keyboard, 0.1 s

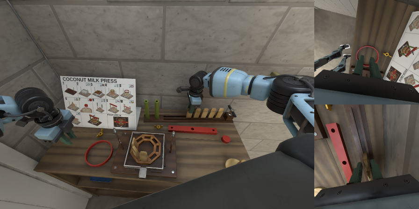R 200 528 489, 0 100 0, 0 0 100, 26. L -356 447 246, -2 100 -1, 8 2 100, 18. Base. Head -16 45. Camera 618, 0 71 71, 100 0 0

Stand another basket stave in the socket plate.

R> x26
